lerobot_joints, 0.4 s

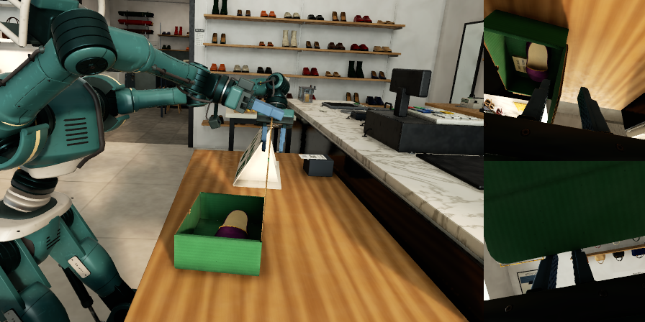R joints 125 17 -113 98 -132 65 97, 611 -24 366, 94 4 -34, -4 100 0, 20. L joints 96 35 -85 56 -63 89 -65, 595 205 232, 0 -49 -87, 100 4 -2, 40. Torso joints 354. Base. Camera 634 -893 484, -11 96 -26, 99 13 5
{"right_j1.pos": 125.2, "right_j2.pos": 17.0, "right_j3.pos": -112.8, "right_j4.pos": 98.3, "right_j5.pos": -131.9, "right_j6.pos": 65.1, "right_j7.pos": 96.7, "right_grip.pos": 18, "left_j1.pos": 96.4, "left_j2.pos": 35.5, "left_j3.pos": -85.1, "left_j4.pos": 55.9, "left_j5.pos": -62.9, "left_j6.pos": 88.9, "left_j7.pos": -64.9, "left_grip.pos": 37, "t1.pos": 354.4, "forward.pos": 0.0, "left.pos": 0.0, "turn_left.pos": 0.0}

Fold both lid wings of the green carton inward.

{"right_j1.pos": 124.9, "right_j2.pos": 17.0, "right_j3.pos": -113.0, "right_j4.pos": 98.1, "right_j5.pos": -131.7, "right_j6.pos": 64.9, "right_j7.pos": 96.5, "right_grip.pos": 18, "left_j1.pos": 96.4, "left_j2.pos": 35.5, "left_j3.pos": -85.1, "left_j4.pos": 55.9, "left_j5.pos": -62.9, "left_j6.pos": 88.9, "left_j7.pos": -64.9, "left_grip.pos": 0, "t1.pos": 354.0, "forward.pos": 0.1, "left.pos": 0.0, "turn_left.pos": 0.0}
